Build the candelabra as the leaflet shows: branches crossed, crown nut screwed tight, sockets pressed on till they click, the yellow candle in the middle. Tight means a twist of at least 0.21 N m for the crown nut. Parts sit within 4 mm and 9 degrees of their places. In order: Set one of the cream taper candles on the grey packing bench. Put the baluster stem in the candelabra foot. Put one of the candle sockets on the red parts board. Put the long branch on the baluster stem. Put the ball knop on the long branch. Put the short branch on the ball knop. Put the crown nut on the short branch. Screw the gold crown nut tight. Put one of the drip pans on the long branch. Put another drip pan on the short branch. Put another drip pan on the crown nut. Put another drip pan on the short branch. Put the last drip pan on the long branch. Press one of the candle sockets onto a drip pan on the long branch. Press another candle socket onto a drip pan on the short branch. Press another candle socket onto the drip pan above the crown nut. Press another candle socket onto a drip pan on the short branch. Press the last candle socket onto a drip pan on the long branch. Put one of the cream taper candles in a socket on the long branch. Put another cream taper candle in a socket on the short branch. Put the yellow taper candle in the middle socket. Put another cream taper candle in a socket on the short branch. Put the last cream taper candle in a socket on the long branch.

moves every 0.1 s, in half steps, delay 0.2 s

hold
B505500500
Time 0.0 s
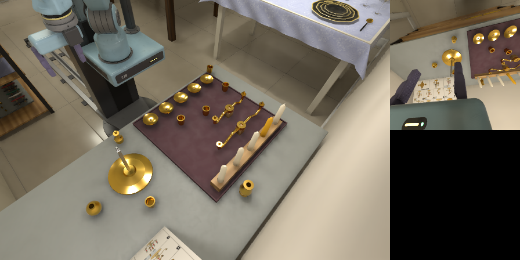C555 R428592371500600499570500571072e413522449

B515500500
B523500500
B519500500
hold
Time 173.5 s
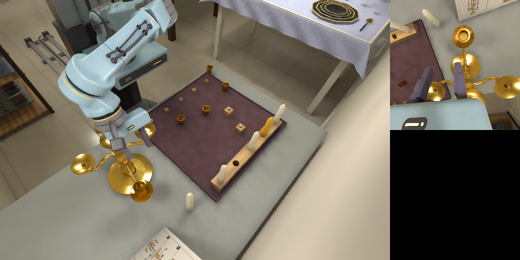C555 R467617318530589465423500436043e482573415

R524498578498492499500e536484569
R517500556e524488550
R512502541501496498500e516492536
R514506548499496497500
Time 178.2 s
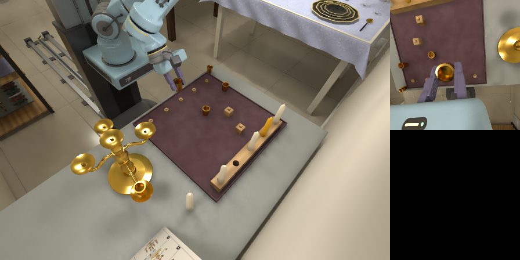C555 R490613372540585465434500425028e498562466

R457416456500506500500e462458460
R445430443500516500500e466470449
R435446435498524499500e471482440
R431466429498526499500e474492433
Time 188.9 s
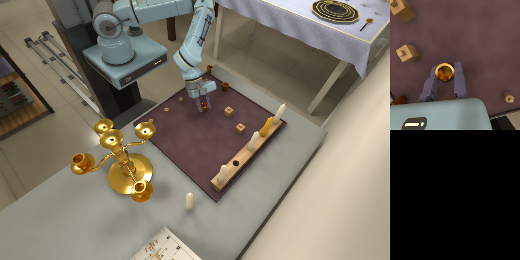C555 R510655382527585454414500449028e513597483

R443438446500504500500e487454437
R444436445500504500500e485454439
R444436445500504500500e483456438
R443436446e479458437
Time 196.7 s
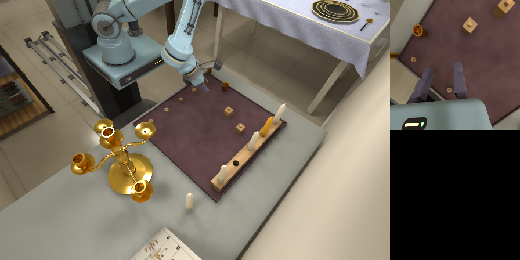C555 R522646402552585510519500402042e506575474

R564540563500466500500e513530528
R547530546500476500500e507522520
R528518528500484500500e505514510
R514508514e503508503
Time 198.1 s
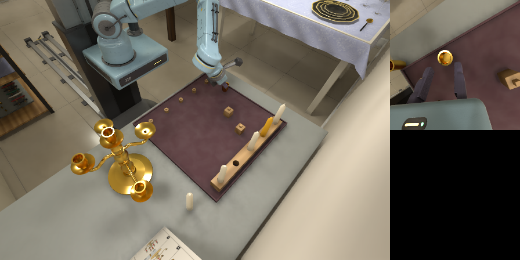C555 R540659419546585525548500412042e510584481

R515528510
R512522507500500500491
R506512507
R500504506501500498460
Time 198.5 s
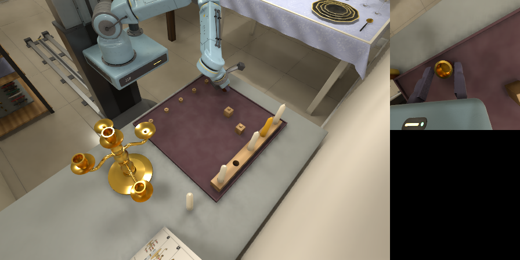C555 R544665421546585525548500412041e511588482

R496500505
R497500503500500500500
hold
hold
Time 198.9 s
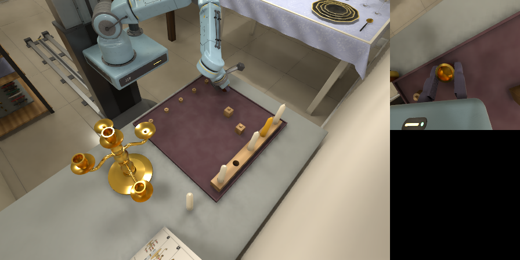C555 R544666422547585526548500412028e511588483

hold
R497482497
R494464493
R490464488500504500500e494482500
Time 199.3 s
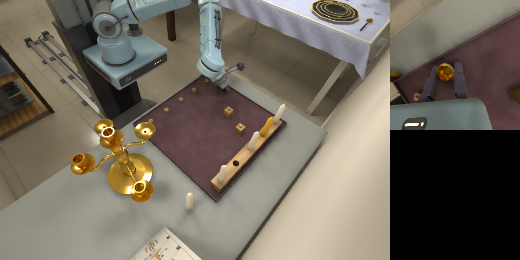C555 R543664422547585525548500412028e510587483

R485476484500508500500
R475476471500514500500
R459468455500518500500
R448460440500522500500
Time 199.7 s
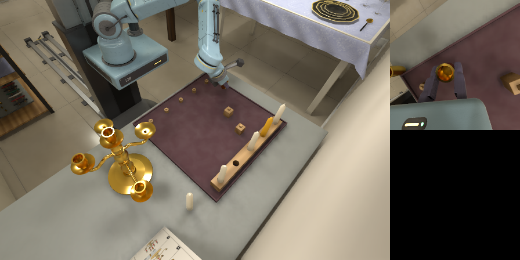C555 R540658418548585522542500409028e509583482

R440454432500528500500
R435450428500530500500e487470461
R435450428500528500500e488474459
R435452428499528502500
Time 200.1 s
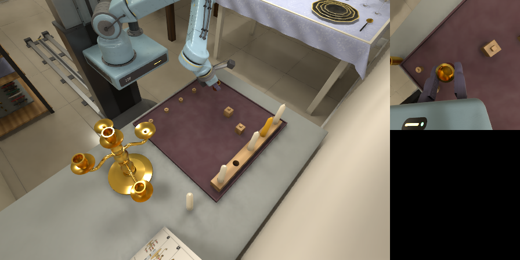C555 R527648404552585513524500403028e506576473

R435450428500528500500
R435450428500528500500
R434450426500530500500e480476452
R434450426500530500500e480480452
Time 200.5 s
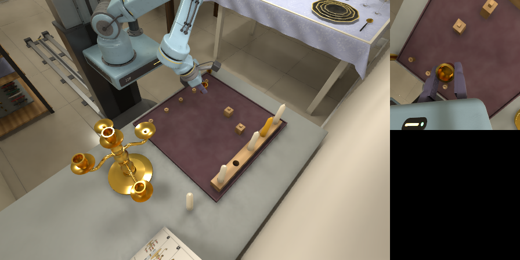C555 R512637388553585501502500400028e502569463

R435452428500528500500e478480451
R435454428500530500500
R435456428499534502500
R443462436499536502500
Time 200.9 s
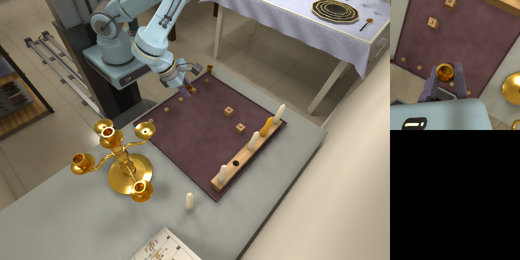C555 R497626372552585490480501402028e497564452

R452470446498534499500
R461478457498528499500e492502476
R465486463500520500500
R458484454500514500500
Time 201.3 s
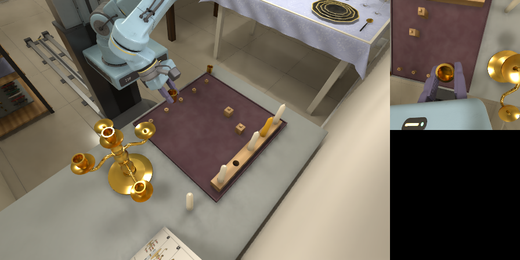C555 R486619359548585477456500410028e493562445

R444482440500514500500
R434488430500516500500e472504434
R436496431500518500500e473512434
R450504447500516500500
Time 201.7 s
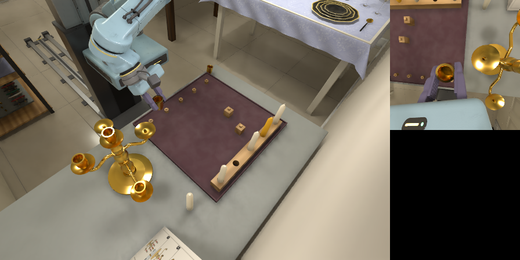C555 R474616347545585472446500416028e488562434

R466506466498512499500
R485504484
hold
hold
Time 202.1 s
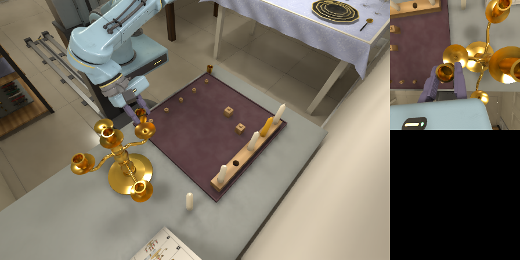C555 R466617339542585467439500421028e484564426

hold
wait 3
R506502485
R511506472502500501500
R510514474
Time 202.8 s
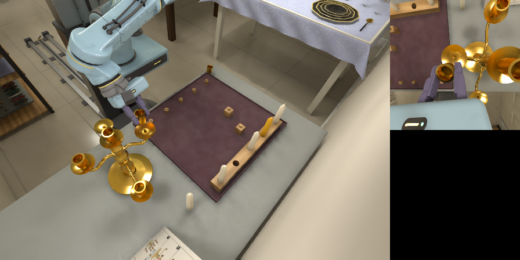C555 R466617338542585467439500421028e484564425

R505516487
R502516494
R501518498
R500518500
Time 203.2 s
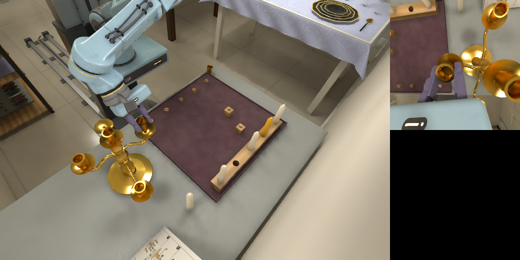C555 R468620334542585468439500421028e484567422

R500518500
R500522500
R500524500
R500518500
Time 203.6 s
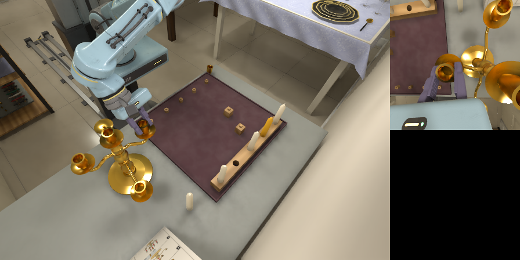C555 R468623334543585468439501421028e484568421

hold
R500508500
R500502500e506508500
R500498500
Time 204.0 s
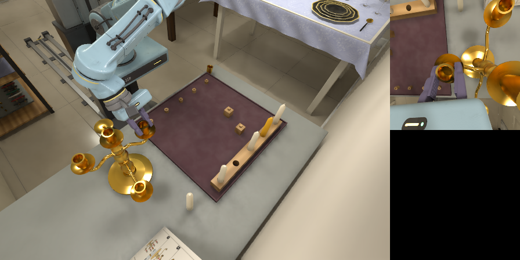C555 R468623334543584468439501421028e484568421

R500496500
R500494500
hold
hold
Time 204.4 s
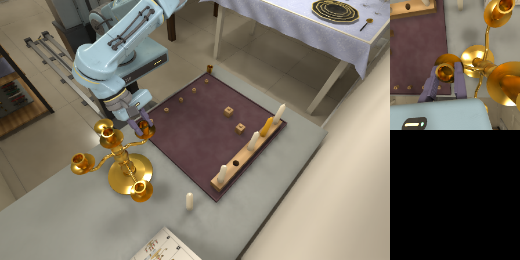C555 R468623334542585468439500421028e485569421

R500498500
R500502500
hold
R500502500500500500515
R500502500500500500513
hold
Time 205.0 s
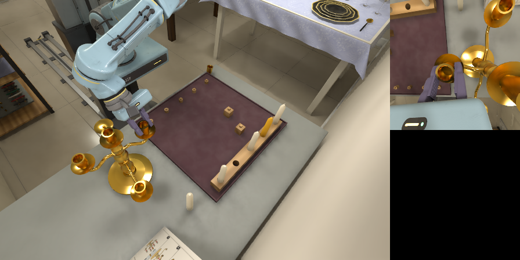C555 R468623334542585468439500421028e485569421

hold
R499500502
R492488503
R483472506
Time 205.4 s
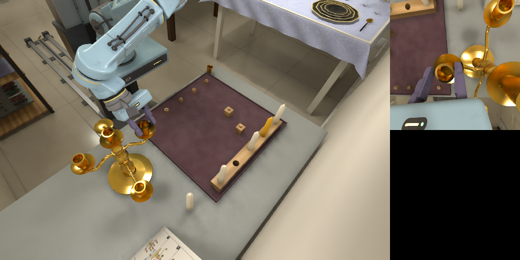C555 R468623334542585468439500421041e485569421

R473452515
R472442528500500500505
R485456535
R498478538500498500500
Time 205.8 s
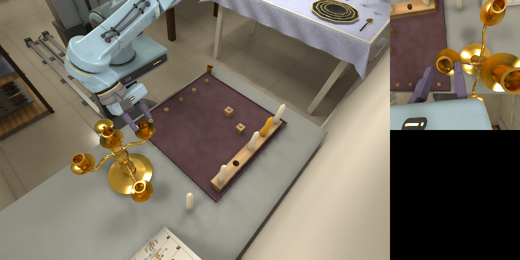C555 R464616336542585468439500421041e482562424

R507494533500490500497
R512502530500482500500e504496512
R522514538502478501500e513502518
R535524554502476501500
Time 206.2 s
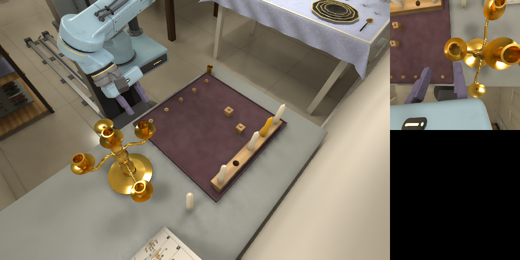C555 R463611344544585470443500418043e483559430

R544530570500472500500
R550536583500468500500
R552538588500466500500e529506554
R550538587500464500500e529510554
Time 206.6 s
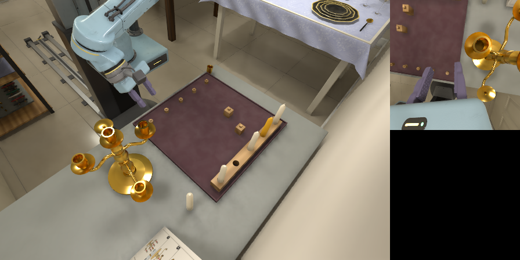C555 R472617357549585479461500408043e488558439

R552540588500464500500e527510553
R552538588502464501500e524508554
R551538586502466501500e522510555
R550540587500466500500e523514558
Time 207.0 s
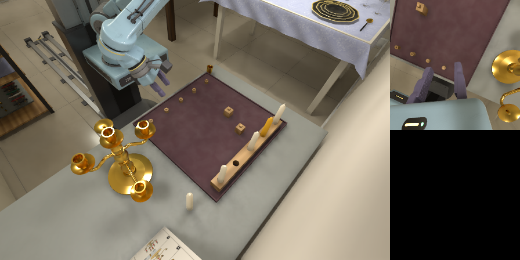C555 R483626377552585493487500401043e494561451

R552538588500466500500e522516560
R550538587502464501500e520518559
R550538587503464499500e518520560
R550538587501466498500
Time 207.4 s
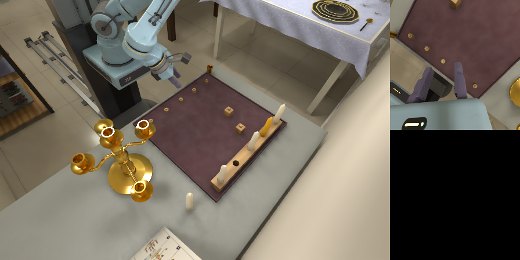C555 R495634396552585507513500401043e499564465

R548538587500466500500
R550538587500464500500
R549538585500466500500e511524562
R548538587502466501500e510528564
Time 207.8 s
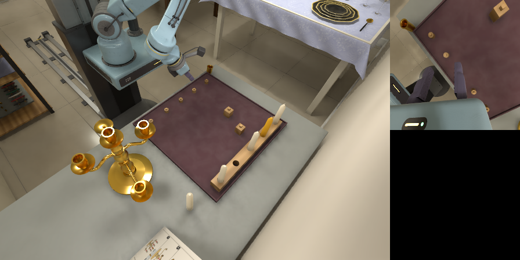C555 R506643415549585521539500408043e502568479

R548538587502466501500e506528562
R547538584500466500500e503528561
R547536584500466500500e501528560
R542534576500470500500
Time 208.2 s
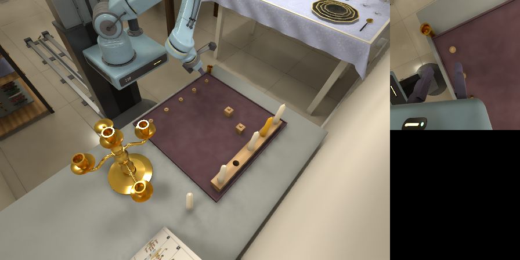C555 R517651434541585533562500421043e504575493

R532526557500476500500
R519516535500484500500
R511506517
hold
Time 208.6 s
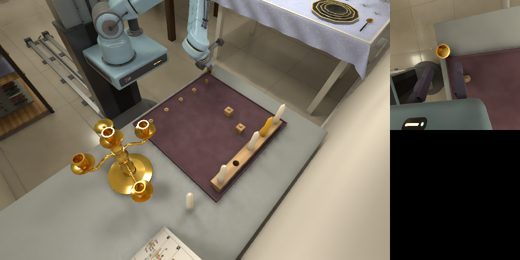C555 R525658449534585540577500436043e504579502

hold
hold
hold
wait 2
R504512506
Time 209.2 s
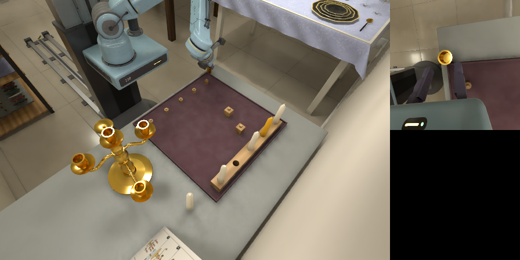C555 R526658450533585541578500437043e504579502

R508524514
R511532517
R511532515
R510528514
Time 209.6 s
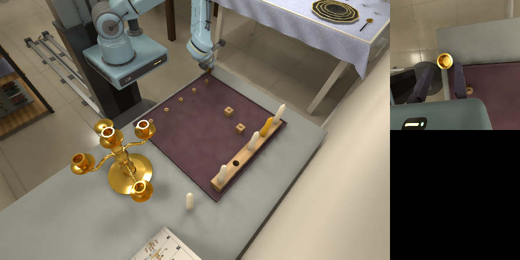C555 R528663452533585541578500437043e504582504

R508522512501500498490
R503512510
R496502505500500500460
R494498504
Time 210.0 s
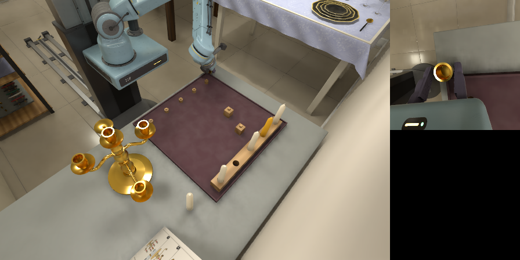C555 R529668455534585541578500437033e505585505

hold
hold
hold
R497482497e497494503
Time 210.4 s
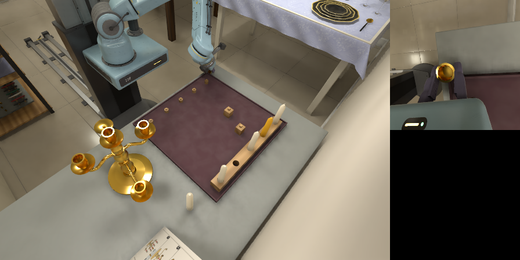C555 R529667456533585541578500437027e505585506

R494466493
R489470489500504500500
R485482484500508500500
R478486474500512500500
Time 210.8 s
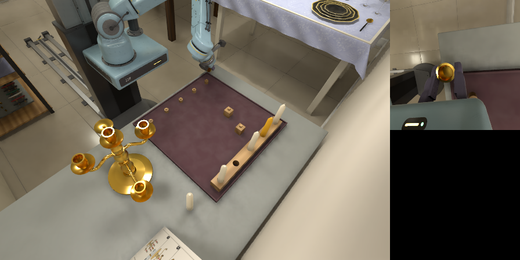C555 R527662454534585541577500436027e504581506

R465482461500518500500
R450476445500524500500
R437472434500530500500e504480455
R431470427499532502500e505480448
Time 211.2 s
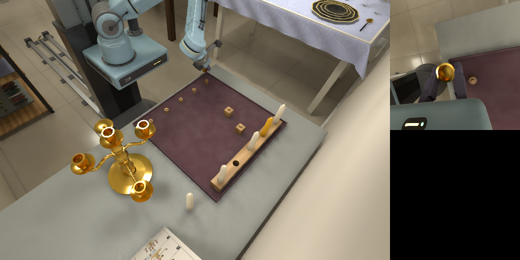C555 R520658446540585536567500426027e503577500

R431468427499534502500e500478438
R430468424500534500500e499476434
R431470427500532500500e498478431
R432470425500534500500e495478428
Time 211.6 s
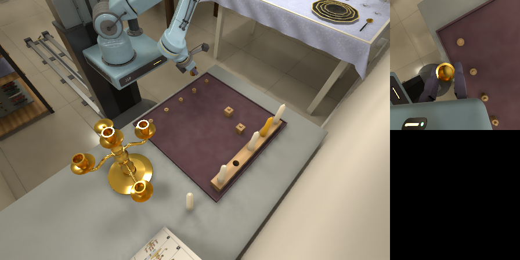C555 R504651430547585525547500412027e504572487

R428468424500534500500e492480424
R430468424500534500500e488480425
R430468424499534502500e483480425
R428468424499534502500e480480424
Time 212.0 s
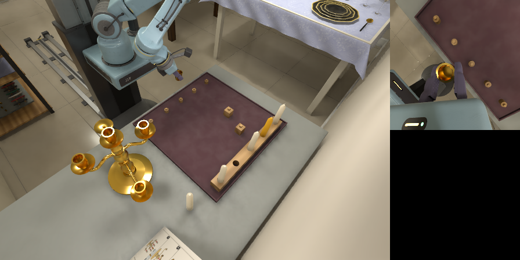C555 R489644413552585512523500403027e502568470

R430470424500532500500e478482423
R432470425500532500500e474484426
R430468424500534500500e470484431
R433472430500536500500e472486438
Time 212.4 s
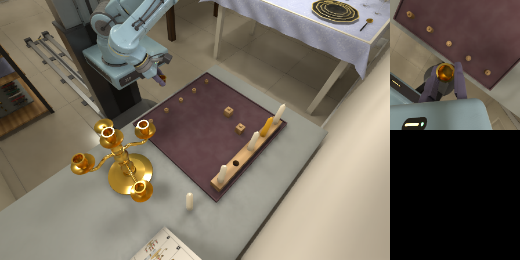C555 R473637396553585499497500400027e497563453

R437476434500536500500e474490445
R447480443499536502500
R454484451499536502500
R464488461498530499500
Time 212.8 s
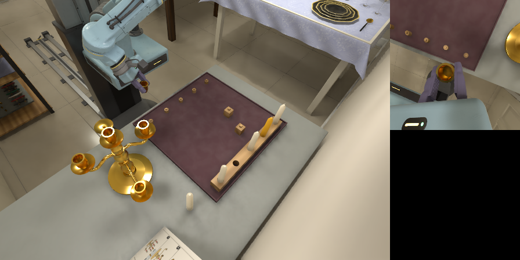C555 R459632382551585485470501404027e491561441

R469492469498524499500
R468494466500518500500
R461492457500512500500e480504456
R443492442500512500500e470508437
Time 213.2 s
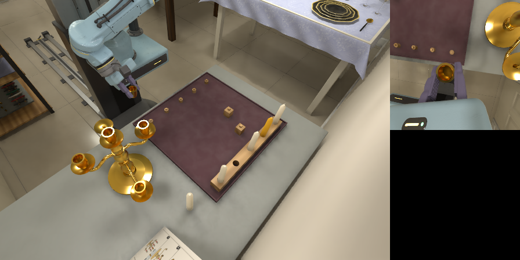C555 R451630374547585475453500412027e487560435

R432496431500518500500
R427500427500522500500
R433504434500522500500
R449508449499518502500
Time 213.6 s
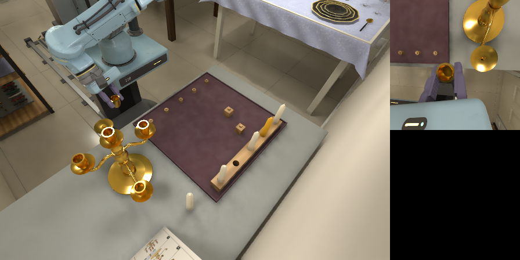C555 R437629360543585469442501419027e478561421

R466508466499514502500e486518469
R487504484
R496500494498502499500
hold
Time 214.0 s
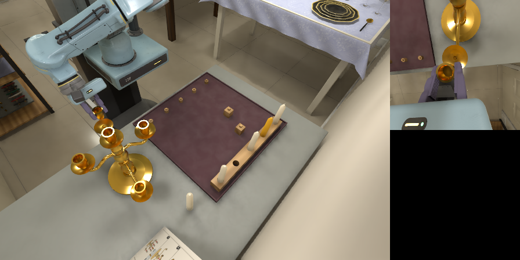C555 R429630352539585465434500425027e474564413

hold
hold
R501500503
hold
R500500500
